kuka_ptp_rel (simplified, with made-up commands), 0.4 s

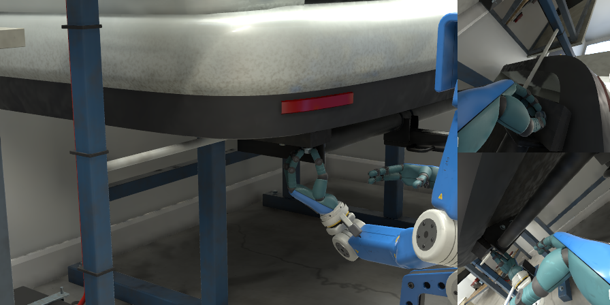R joints -26 18 -35 123 85 -15 6, 346 46 98, 12 99 0, 99 -12 0, 96, tips 15 -12 123, 21 106 124, 4 106 125. L joints 1 20 -31 87 49 84 122, 453 244 182, -1 0 100, -86 -52 -1, 13, tips 17 -31 124, 24 -59 124, 6 -60 124. Torso joints 109. Base. Camera -427 1580 547, 62 -75 -22, -78 -63 -2

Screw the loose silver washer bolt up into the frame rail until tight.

R: PTP_REL {A1 0.01, A2 -0.01, A3 0.01, A4 -0.01, A5 -0.03, A6 -0.01, A7 0.06}
L: PTP_REL {A1 3.88, A2 18.31, A3 -11.32, A4 2.10, A5 -4.30, A6 -2.35, A7 36.12}
L: GRIP(0.0)
L: SET_thumb({thumb_x -0.1, thumb_y -19.4, thumb_z -6.7})
L: SET_index({index_x -0.9, index_y 6.0, index_z -1.3})
L: SET_middle({middle_x -0.7, middle_y 6.8, middle_z -3.0})
